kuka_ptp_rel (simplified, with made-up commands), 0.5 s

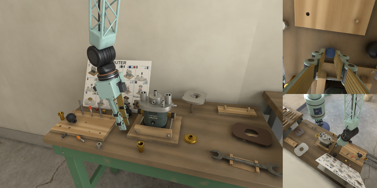R joints -12 53 103 -9 33 -22, 746 119 800, -13 -12 -99, 67 -74 0, 27. Torso joints 162. Base. Camera 140 341 1276, 78 -43 -45, -50 -86 -6

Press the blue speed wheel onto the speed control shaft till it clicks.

PTP_REL {A1 -4.56, A2 -3.14, A3 1.54, A4 -6.16, A5 6.75, A6 5.26}
GRIP(17.1)
